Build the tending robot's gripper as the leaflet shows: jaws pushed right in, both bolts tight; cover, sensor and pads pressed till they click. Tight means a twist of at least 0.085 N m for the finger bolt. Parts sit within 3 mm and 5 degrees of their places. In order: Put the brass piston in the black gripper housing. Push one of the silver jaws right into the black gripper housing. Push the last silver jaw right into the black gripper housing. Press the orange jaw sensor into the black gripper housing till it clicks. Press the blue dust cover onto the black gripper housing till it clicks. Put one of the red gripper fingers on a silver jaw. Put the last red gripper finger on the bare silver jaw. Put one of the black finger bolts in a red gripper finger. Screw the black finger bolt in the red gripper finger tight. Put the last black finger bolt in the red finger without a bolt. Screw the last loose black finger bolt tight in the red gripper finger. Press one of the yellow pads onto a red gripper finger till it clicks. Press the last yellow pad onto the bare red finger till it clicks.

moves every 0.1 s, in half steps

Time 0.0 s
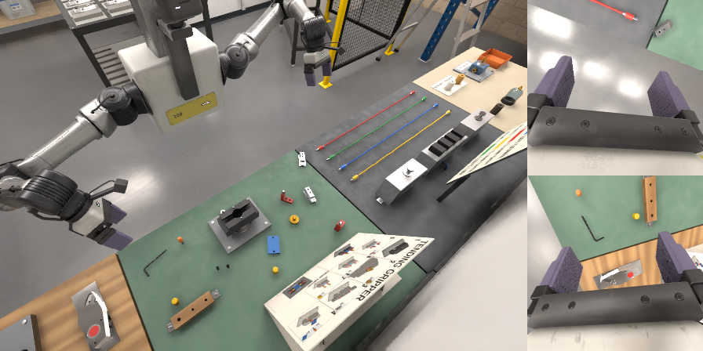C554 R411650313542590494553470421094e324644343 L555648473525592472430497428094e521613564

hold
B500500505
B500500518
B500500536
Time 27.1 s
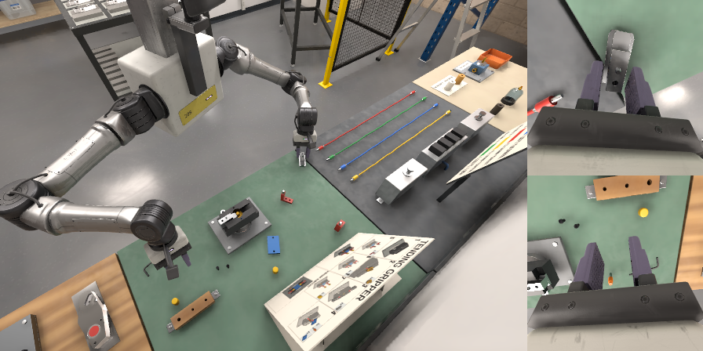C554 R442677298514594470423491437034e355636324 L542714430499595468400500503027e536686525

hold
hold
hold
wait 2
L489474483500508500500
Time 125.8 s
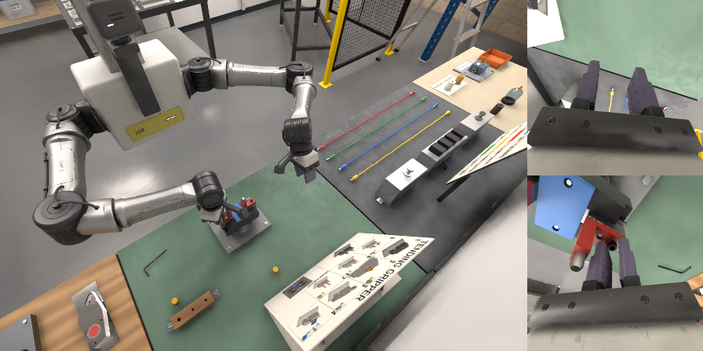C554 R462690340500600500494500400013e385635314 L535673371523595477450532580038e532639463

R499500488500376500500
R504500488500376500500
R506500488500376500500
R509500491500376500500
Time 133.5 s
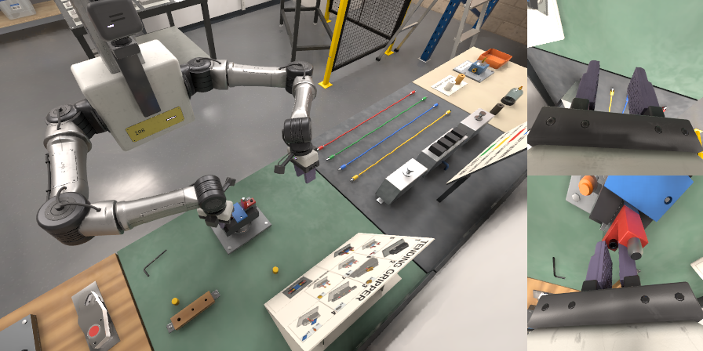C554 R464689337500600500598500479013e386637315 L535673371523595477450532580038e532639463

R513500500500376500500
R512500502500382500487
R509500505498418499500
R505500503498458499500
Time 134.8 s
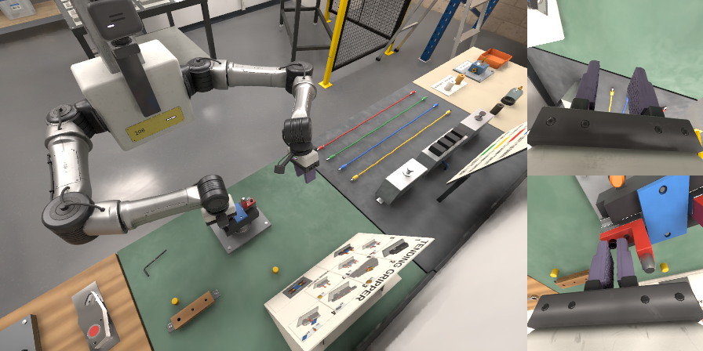C554 R466690337500600500596500530009e387637315 L535673371523595477450532580038e532639463

R487500500500622500500
R487500502500624500500
R488500505500624500500
R491500509500624500500
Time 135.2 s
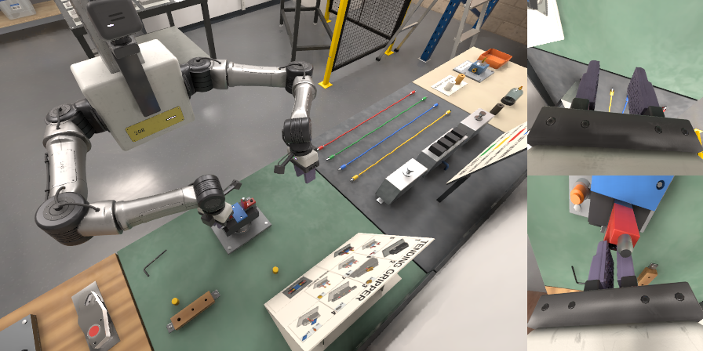C554 R463690338500600500584500446009e385636314 L535673371523595477450532580038e532639463

R493500510500624500500
R494500511500624500500
R498500512500624500500e502494501
R500500513500624500500e505488503
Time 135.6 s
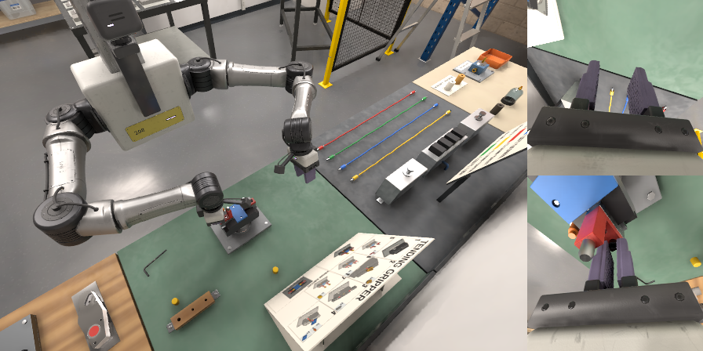C554 R462690340500600500512500401009e384636314 L535673371523595477450532580038e532639463

R502500513500624500500
R505500512500624500500
R508500511500618500515
R506500505500582500504
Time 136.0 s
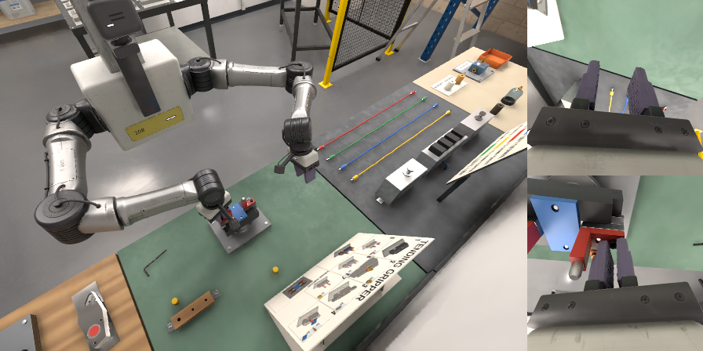C554 R462690342500600500433500426009e386635315 L535673371523595477450532580038e532639463

hold
R497500496500466500500
R493500492500410500500
R492500489500382500500
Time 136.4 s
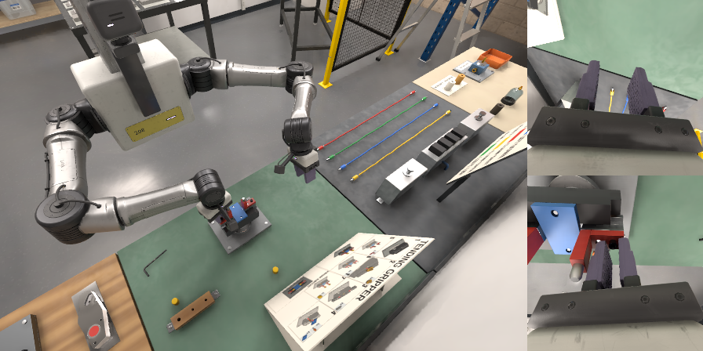C554 R462690342500600500443500418013e386635315 L535673371523595477450532580038e532639463

R496500487500376500500
R500500487500376500500
R502500488500374500500
R504500488500376500500
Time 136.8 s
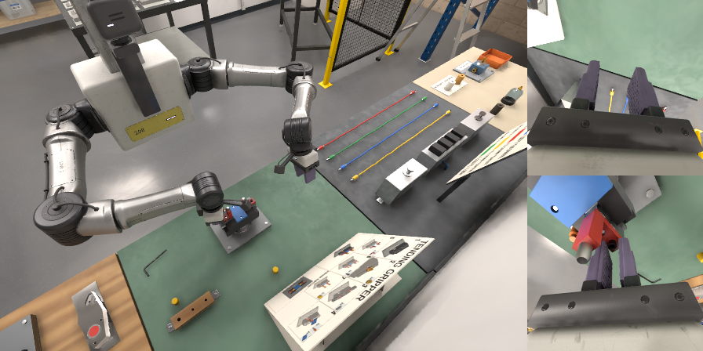C554 R462690339500600500526500404013e385636314 L535673371523595477450532580038e532639463

R506500489500376500500
R509500491500376500500e504500502
R511500492500376500500e505498503
R512500495500376500500e507496504
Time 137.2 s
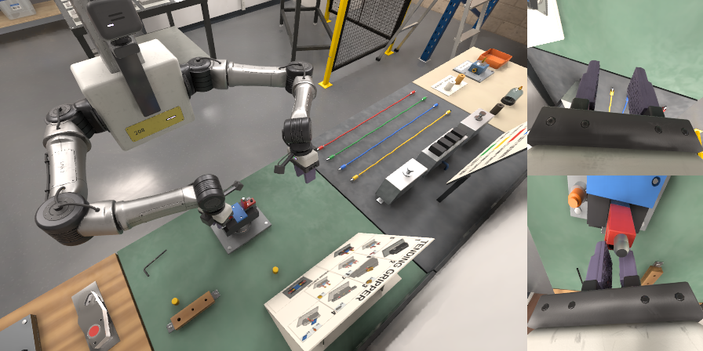C554 R463690337500600500591500458013e385636314 L535673371523595477450532580038e532639463

R513500498500376500500
R512500502500376500500
R512500504500382500487
R510500503500418500500
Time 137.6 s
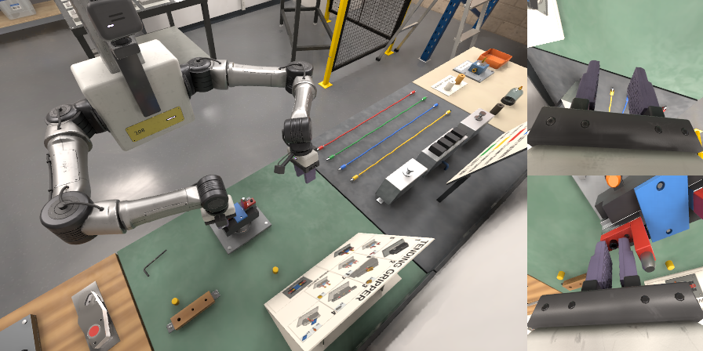C554 R466690337500600500591500542013e387637315 L535673371523595477450532580038e532639463

hold
R496500498500534500500
R490500497500588500500
R486500497500618500500
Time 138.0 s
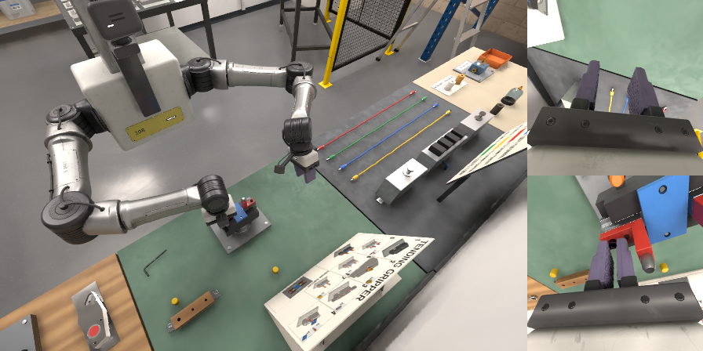C554 R466690337500600500595500530009e387637315 L535673371523595477450532580038e532639463

R487500500500624500500
R487500502500624500500
R488500505500624500500
R489500508500626500500e496492498
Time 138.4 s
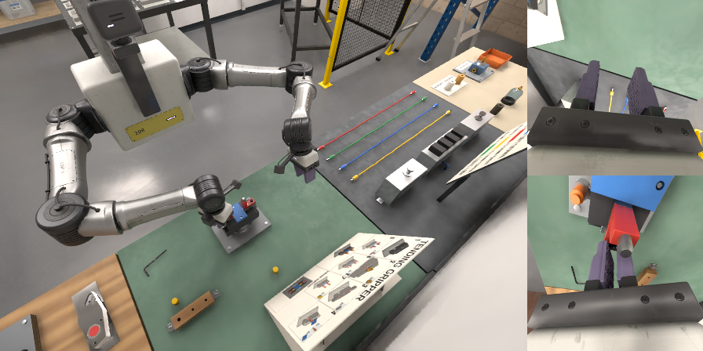C554 R463690338500600500584500446009e385637314 L535673371523595477450532580038e532639463

R493500510500624500500e498492499
R494500511500622500500e500494500
R496500512500624500500e502496501
R500500513500624500500e505492503
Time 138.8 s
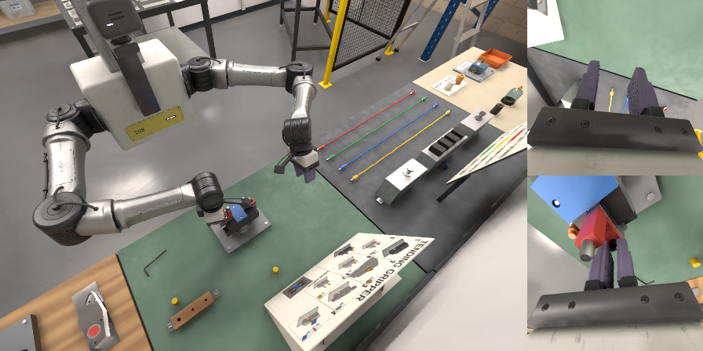C554 R462690340500600500513500401009e385636314 L535673371523595477450532580038e532639463

R502500513500624500500
R505500512500624500500
R506500510500618500515
R506500505500582500504
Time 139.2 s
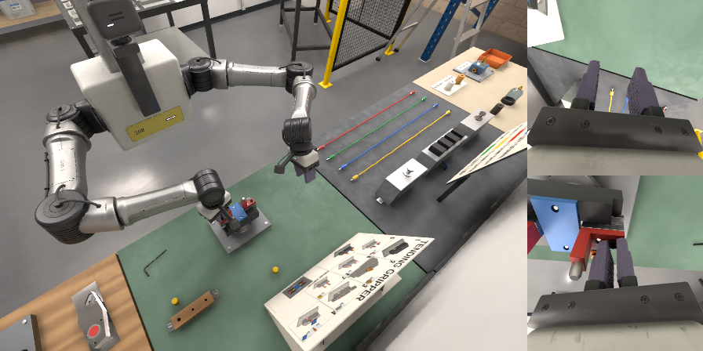C554 R462690342500600500433500426009e386635315 L535673371523595477450532580038e532639463

R504500502501542498500
R502500501501516498500
R500500500500504500500
hold
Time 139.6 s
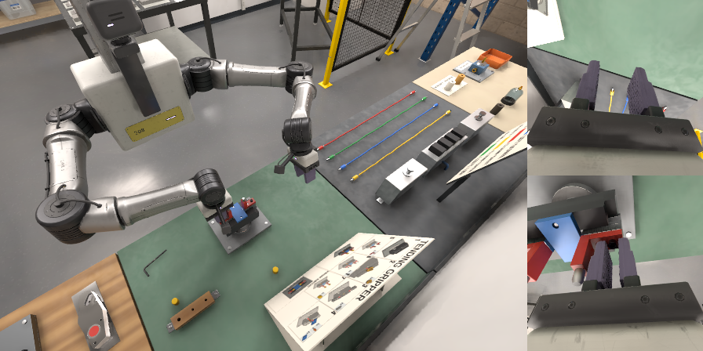C554 R463690343500600500420500441013e386635315 L535673371523595477450532580038e532639463

hold
hold
hold
R497500496500450500500
R493500492500400500500
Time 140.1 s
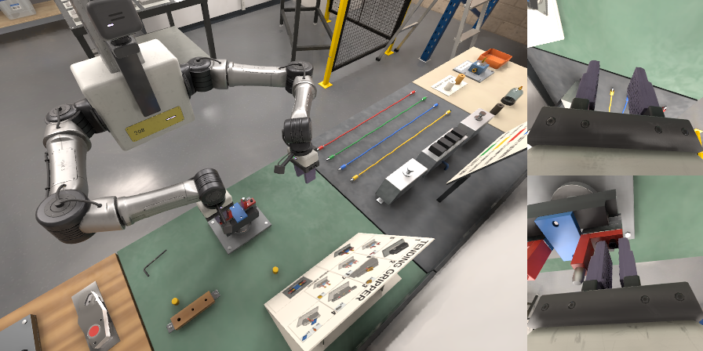C554 R463690342500600500427500431013e386635315 L535673371523595477450532580038e532639463

R492500489500376500500
R496500487500374500500
R498500486500374500500
R500500487500374500500
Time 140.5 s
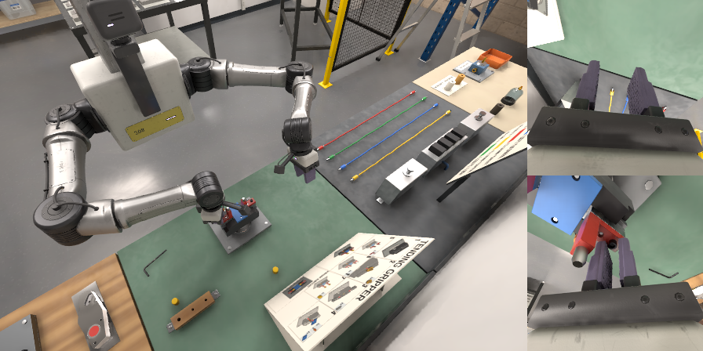C554 R462690340500600500507500400013e384636314 L535673371523595477450532580038e532639463

R504500488500374500500
R507502490500372500500
R511502492500372500500e505500503
R513500493500372500500e507496504
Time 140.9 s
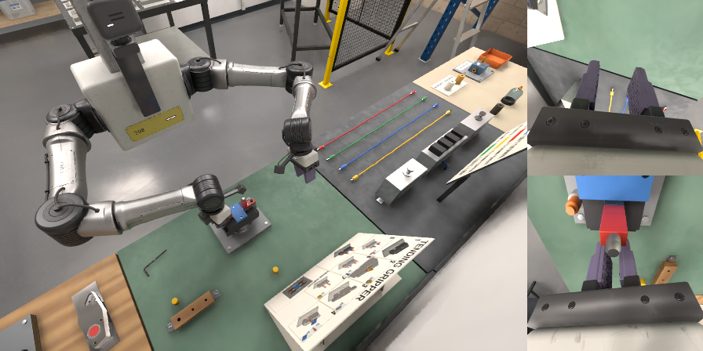C554 R463690338500600500582500443013e385637314 L535673371523595477450532580038e532639463

R513498496500372500500
R513500498500382500487
R507502499500424500500
R503500499500470500500
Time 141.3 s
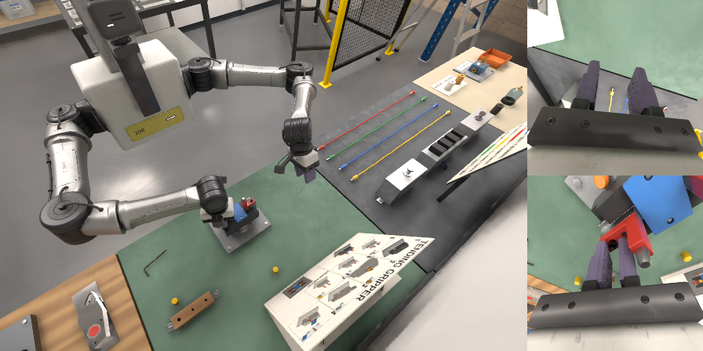C554 R465690337500600500599500516010e387637315 L535673371523595477450532580038e532639463

R500500500500494500500
R498500499500508500500
R496500500500548500500
R490500502500592500500
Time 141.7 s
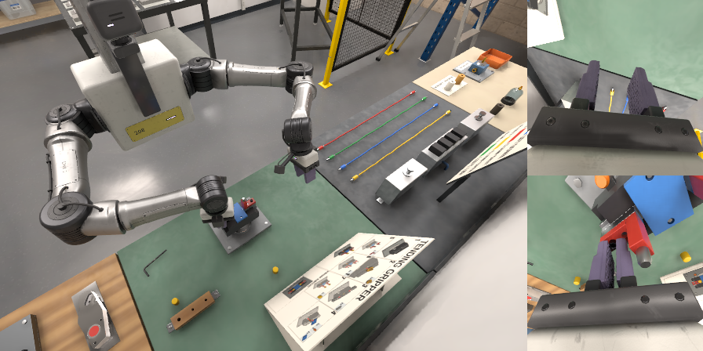C554 R465690337500600500600500506008e386637315 L535673371523595477450532580038e532639463

R487500502500616500500
R488500505500622500500
R489500508500624500500
R491500509500624500500e498492499
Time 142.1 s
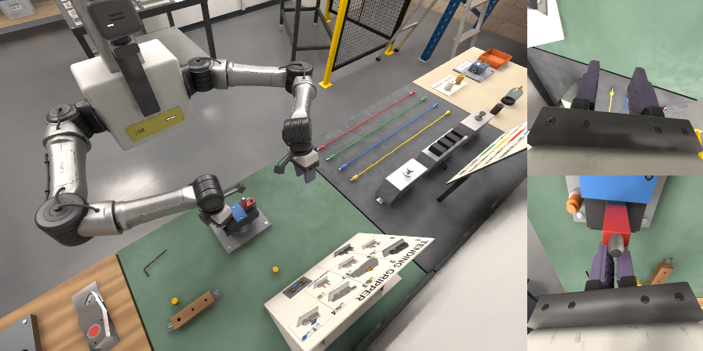C554 R462690338500600500571500430008e385637314 L535673371523595477450532580038e532639463

R494500511500624500500e500490500
R497500510500622500500e502492501
R501500512500624500500e504494502
R502500510500616500500
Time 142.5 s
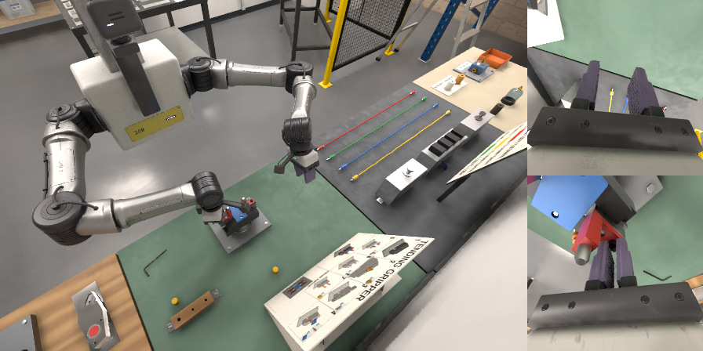C554 R462690341500600500494500400008e385635314 L535673371523595477450532580038e532639463

R503500506500578500500
R501500503
hold
hold
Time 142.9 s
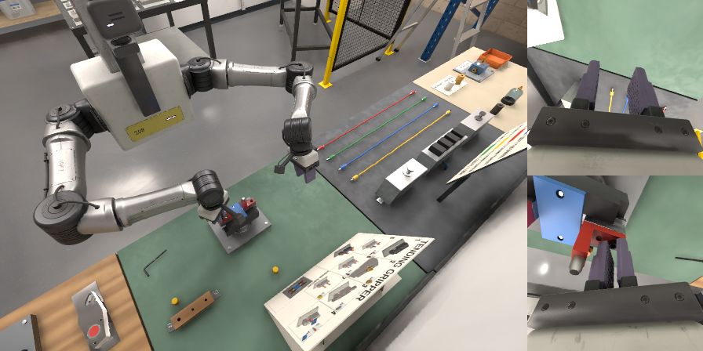C554 R462690342500600500461500408009e385635314 L535673371523595477450532580038e532639463

R502500501500530500500
R503500504500560500500
R504500505500574500500
R504500505500568500500
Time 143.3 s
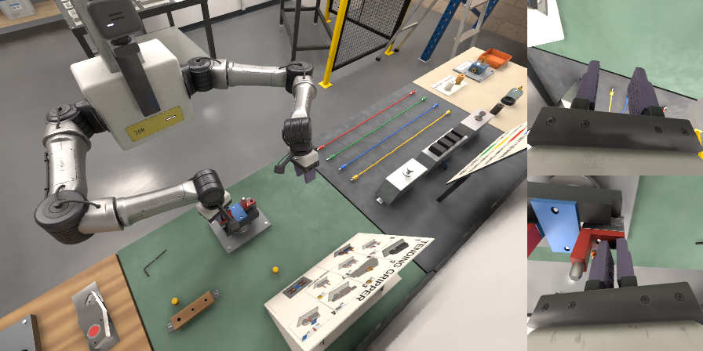C554 R462690342500600500433500426008e386635315 L535673371523595477450532580038e532639463

R503500504500544500500
R502500501500518500500
hold
hold
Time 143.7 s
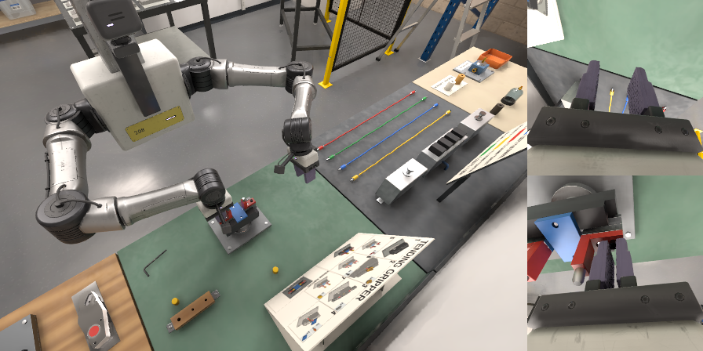C554 R463690343500600500420500440008e386635315 L535673371523595477450532580038e532639463

R500500500500500500514
R500500500500500500505
hold
hold
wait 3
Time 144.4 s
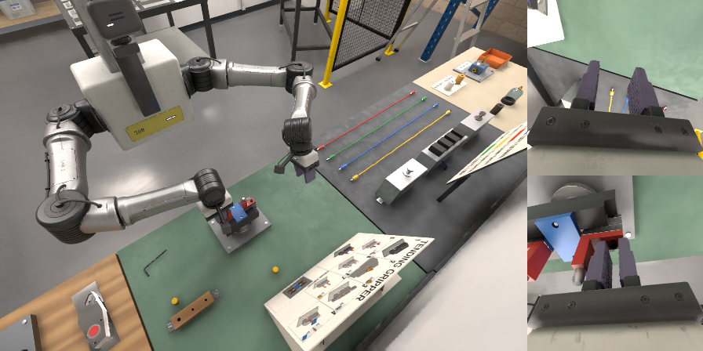C554 R463690343500600500420500440013e386635315 L535673371523595477450532580038e532639463

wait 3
R500466500 L484518462500484509500
R497434496 L467536424500466518500
R487426473496500498500 L455548400499458524500
R471450447493502496500 L455546400496458525500
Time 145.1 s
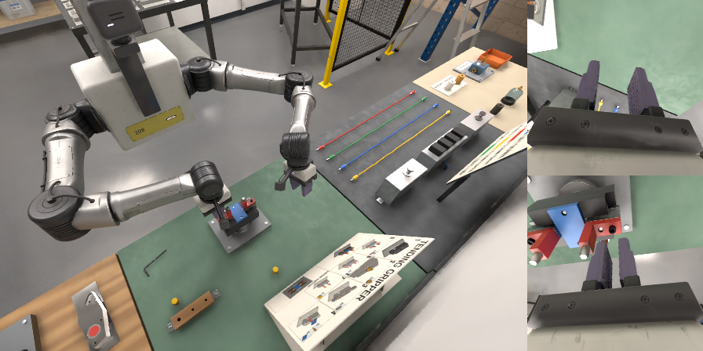C554 R462680341501600499420500440013e384629314 L530679359517596480433526569038e531642449

R459490427490500493500 L456548403494458524500
R452526411487500491500 L456546403491456522500
R447548402487500491500 L458546399488456523500
R447550402487500491500e425518479 L458544399486458522500
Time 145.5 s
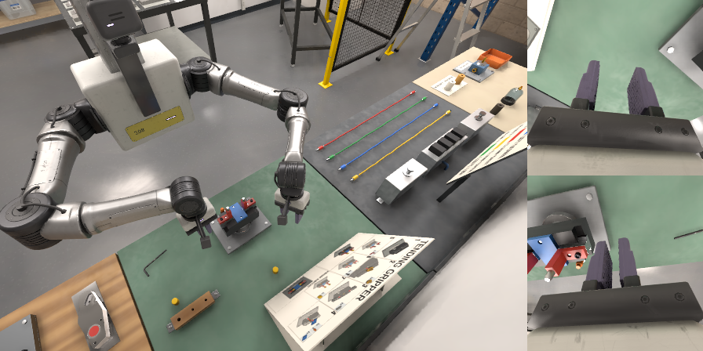C554 R453682324507599491420500440013e371631309 L522688339507597478412516544038e524648430

R447550402487500491500 L460546400485458519500
R447548402485500490500 L460544400484458518500
R446548404485502490500 L460548400482458518500
R448550405487502491500 L462552404481458515500
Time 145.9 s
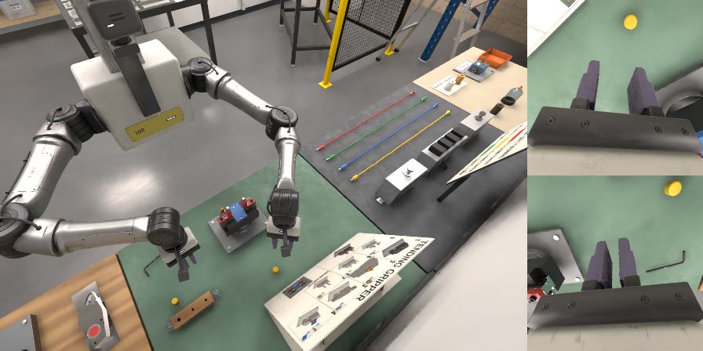C554 R444691306513598483420500440013e356635306 L515696321502595470402507519038e513655414

R448552405488500489500 L471560422483464511500
R451554409487500491525 L480560447486472509500
R459562427489500492500 L492540473491484504500
R474566450490500493500 L498516490
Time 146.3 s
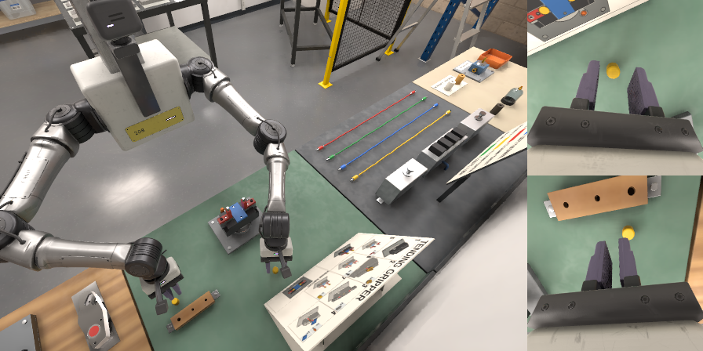C554 R433704285519594473419500441017e345642305 L509709306502592461400500494038e504662406

R486544475e488514501
R497516492e500502500 L504500502
hold
hold
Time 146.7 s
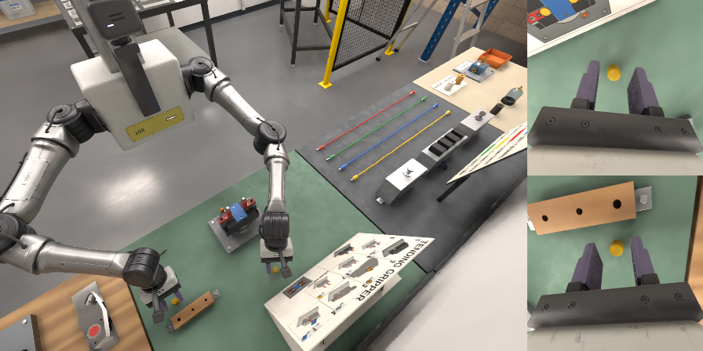C554 R431709282521593471420500441038e343644305 L510709306502592460400500494038e504662406

hold
hold
hold
L500516500
L500532500
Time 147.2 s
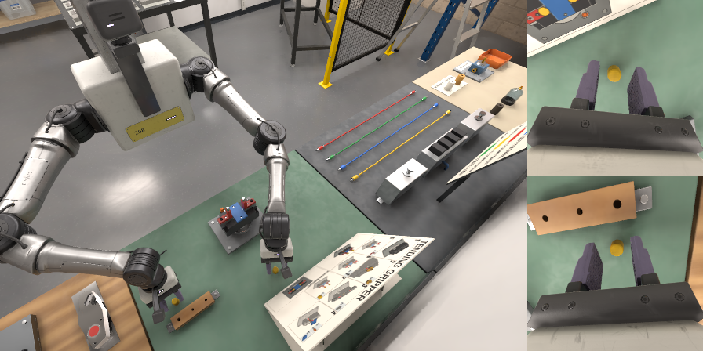C554 R432709282521593471419500441038e343644305 L510711306503592460400500494038e504662406

L497540501
L497532501
L500520500
hold
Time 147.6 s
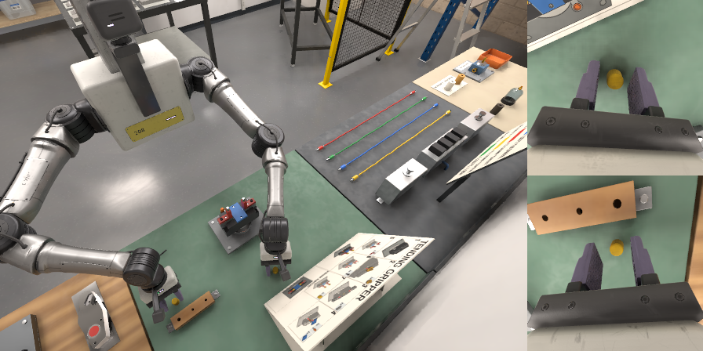C554 R431709282521593471419500441038e343644305 L510717306502592460400500494038e503665405

hold
L498500499500500500462
hold
L500500500
hold
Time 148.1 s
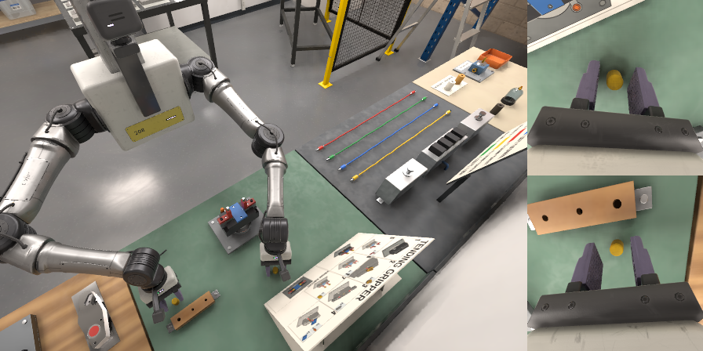C554 R431709282521593471419500441038e343644305 L509717306502592460400500494038e503665405

hold
hold
hold
hold
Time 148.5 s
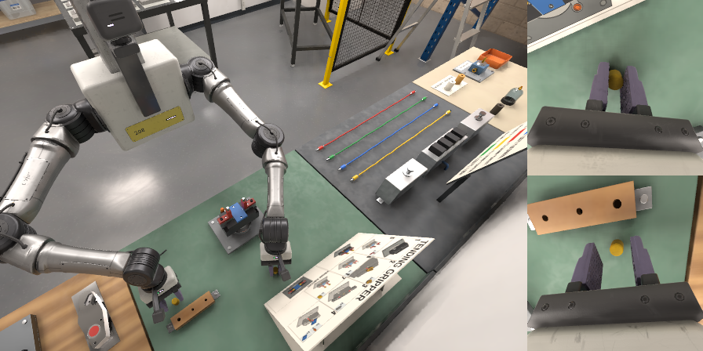C554 R431709282521593471419500441038e343644305 L510717306502592460400500494018e503665405

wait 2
L496458503
L492418507
L484392518
L473398531
